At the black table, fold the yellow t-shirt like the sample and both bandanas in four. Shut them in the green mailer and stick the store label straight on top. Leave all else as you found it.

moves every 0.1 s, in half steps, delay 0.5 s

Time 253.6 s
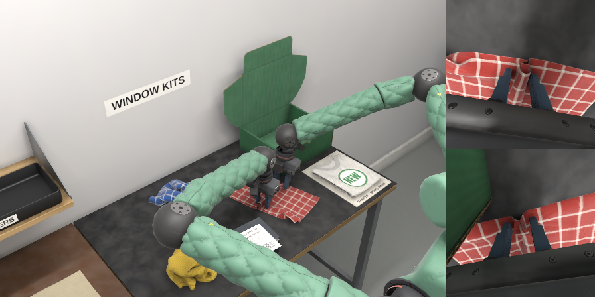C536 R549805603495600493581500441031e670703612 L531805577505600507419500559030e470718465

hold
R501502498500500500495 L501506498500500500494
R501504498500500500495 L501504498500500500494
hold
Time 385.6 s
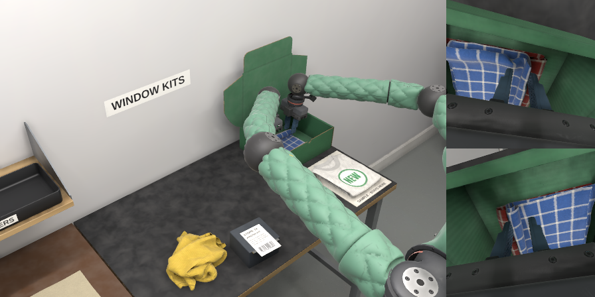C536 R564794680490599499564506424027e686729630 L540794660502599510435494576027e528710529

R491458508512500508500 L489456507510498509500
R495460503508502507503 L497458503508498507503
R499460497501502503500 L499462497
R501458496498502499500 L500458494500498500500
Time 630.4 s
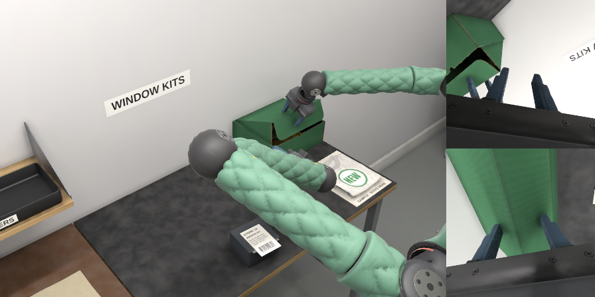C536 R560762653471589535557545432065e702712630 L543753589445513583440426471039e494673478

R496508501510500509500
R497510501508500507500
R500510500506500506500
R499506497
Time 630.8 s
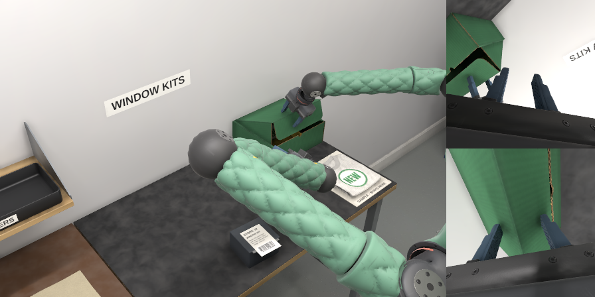C536 R558762654468587538556550434065e702712630 L543753589445513583440426471039e494673478

R499504497503500503500
hold
R499500497
hold
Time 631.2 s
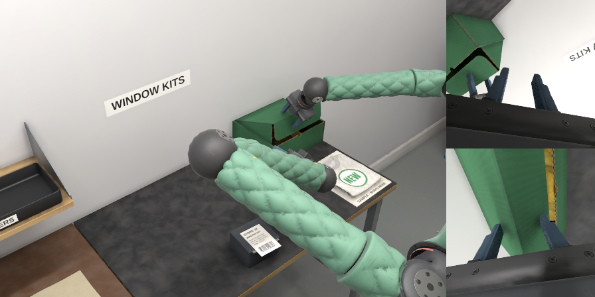C536 R558764654464583543553556436062e704714630 L543753589445513583440426471039e494673478

hold
R501500498
R501502498501500503500
R501506498503500503500
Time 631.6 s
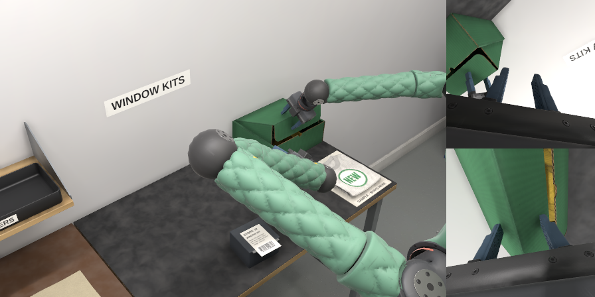C536 R558765654464582543553557437062e704714630 L543753589445513583440426471039e494673478

R501508496
R501508496503500503500
R501508498505500504500
R501508498
R501508496504500501500
R499508496503500503500
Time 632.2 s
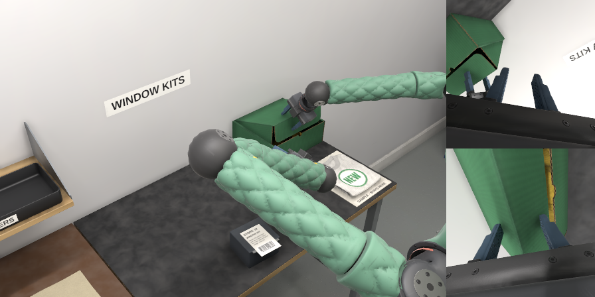C536 R558766654463582544552558438062e705715630 L543753589445513583440426471039e494673478

R499508496503500503497
R501508496503500503509
R501508496502500501510
R501506498
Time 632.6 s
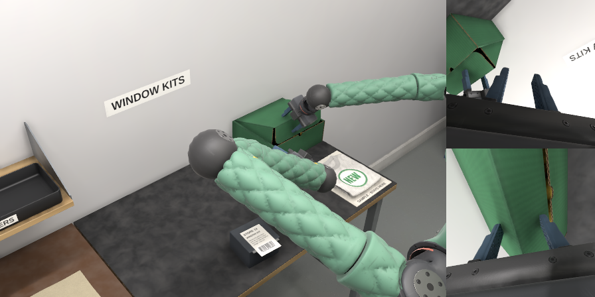C536 R559768653462580546552560439063e706716631 L543753589445513583440426471039e494673478

R499502497502500501500
hold
hold
R501496498500500500490
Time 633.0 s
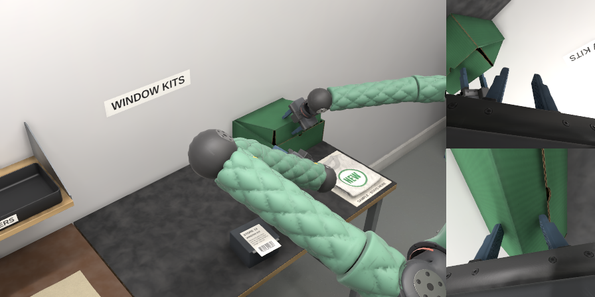C536 R559770653460579547551562440064e707718631 L543753589445513583440426471039e494673478

hold
hold
R501496498500500500497
hold
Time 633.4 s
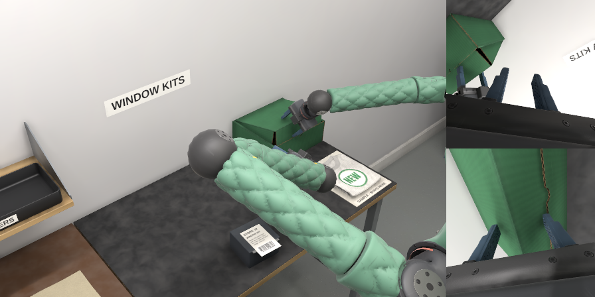C536 R559771653460578548550562440073e707718631 L543753589445513583440426471039e494673478

R499498497
hold
hold
R501498496499500497500
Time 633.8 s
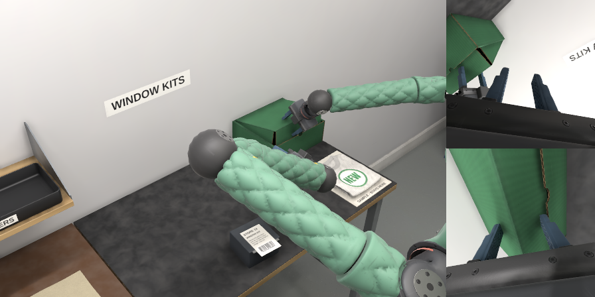C536 R559771653460579547551562440062e707718631 L543753589445513583440426471039e494673478

R502500494495500496506
R502500494490500492500
R504500493485500489508e477494501
R505500491484500486500e470492501
R503500491485500487500e470496501
R506502489485500487500e470500501
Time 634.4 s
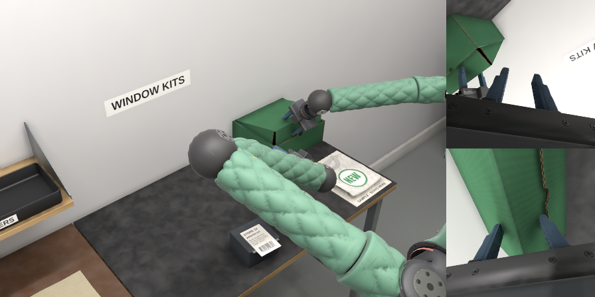C536 R559771653461579547551561439062e707718631 L543753589445513583440426471039e494673478

R506504489485500487504
R505504491484500486500
R503504492484498486500
R503506492484500486500
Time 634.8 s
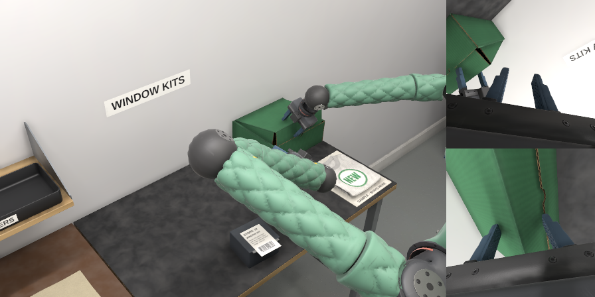C536 R560772652468587537556549433070e704716631 L543753589445513583440426471039e494673478

R504506493485500487500
R504506493485500487500
R504506495485500487500
R502506494487500487500
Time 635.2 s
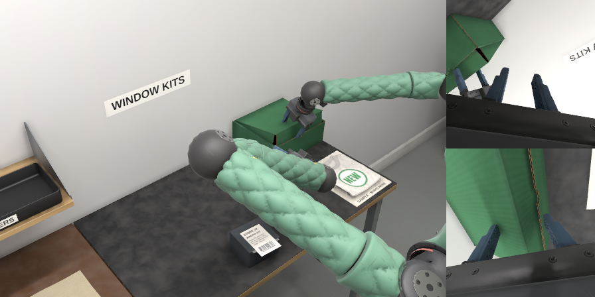C536 R561773651476593528559537429074e700715631 L543753589445513583440426471039e494673477

R499504496492500491500
R499500496495500496500
hold
hold
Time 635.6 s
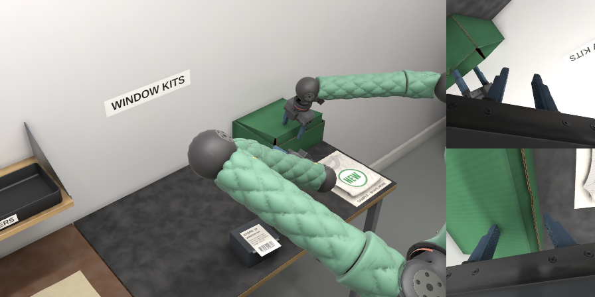C536 R562774650485597518562523426074e696716631 L542753589445513583440426471039e494673477

hold
R501498498501500498500
R501502498499500497500
R501504498497500497500
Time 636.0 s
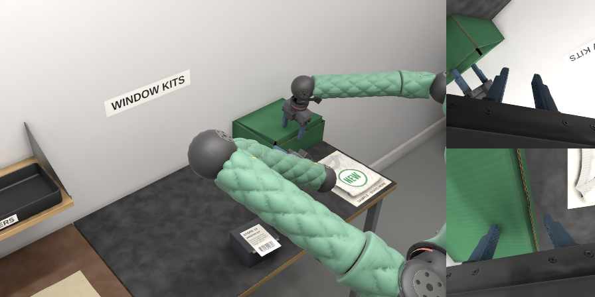C536 R562776649489599512563516424074e694716631 L543753589445513583440426471039e494673477

R501506496
R501504496499500497500
R501504496497500497500
R501504496497500497500
R501504496497500497500e479504499
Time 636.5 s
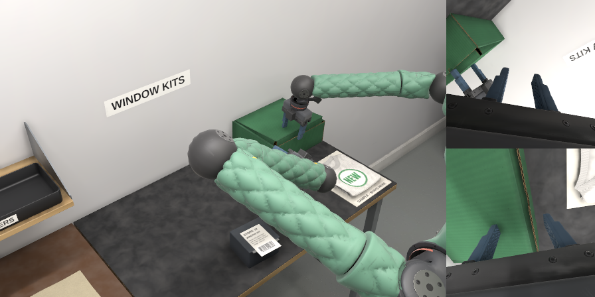C536 R562776649490599511564515424074e693716631 L543753589445513583440426471039e494673477

R501504496
R499504497499500497500
R499504497497500497500
R501504496497500497500
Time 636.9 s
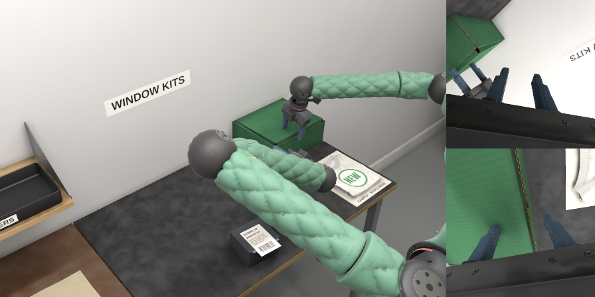C536 R562777649492599509564512424074e693717631 L543753589445513583440426471039e494673477

R501504496497500497503
R501504496
R501502498499500497500
hold
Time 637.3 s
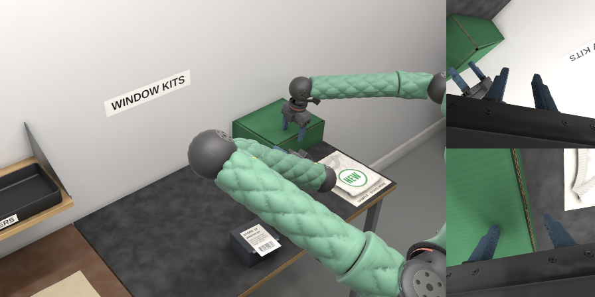C536 R562779649494599508564510424074e691717631 L543753589445513583440426471039e494673478

hold
hold
hold
hold
